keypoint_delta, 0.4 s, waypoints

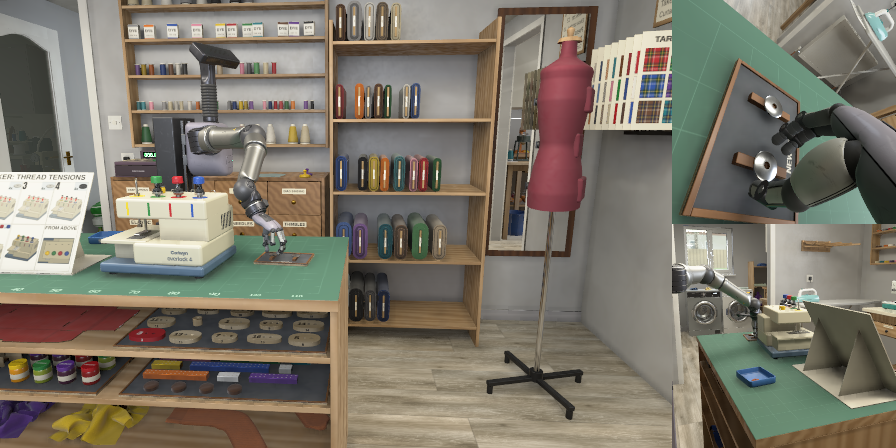R -190 356 1297, 0 100 0, 83 0 -56, 38, tips 13 14 105, 20 64 105, 5 64 105, -8 34 55. Base. Camera 388, 0 21 98, 100 0 0

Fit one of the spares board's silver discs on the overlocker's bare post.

R500510500496500502504500497t499499500i500500500r500500500 B500500500
